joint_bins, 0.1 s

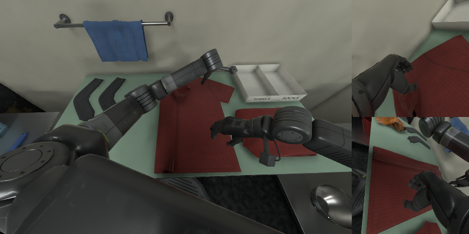R joints 77 54 -85 133 78 -54 1, 312 -77 133, 0 -1 -100, 22 98 -1, 43, tips 15 18 124, 21 76 125, 4 76 125, -13 76 121, -28 78 109. L joints 65 9 -55 72 13 -85 49, 649 75 142, 12 15 -98, -98 -11 -14, 43, tips 15 -18 125, 21 -75 125, 4 -76 125, -13 -76 122, -28 -78 109. Torso joints 299. Base. Head 20 54. Camera 76 28 578, 52 20 -83, 34 -94 -1

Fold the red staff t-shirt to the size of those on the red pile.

128 127 128 128 127 128 129 113 128 128 128 128 128 128 128 128 128 128 128 128 128 128 128 128 129 128 128 128 128 128 114 128 128 128 128 128 128 128 128 128 128 128 128 128 128 128 128 136 109 128 128 128
